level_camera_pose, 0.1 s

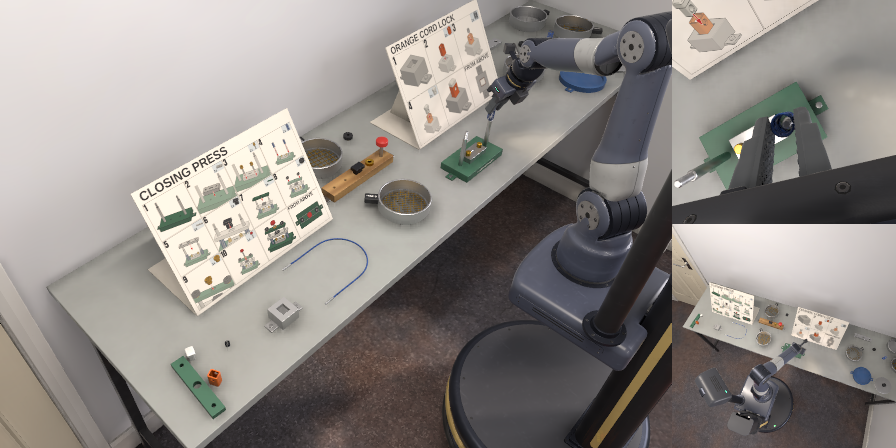R 426 903 1351, -23 90 36, 85 0 53, 19. Base. Camera 1060, 0 71 71, 100 0 0
R607726588477590536585500553019 B500500500

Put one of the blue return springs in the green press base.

R607728587477590536585500553015
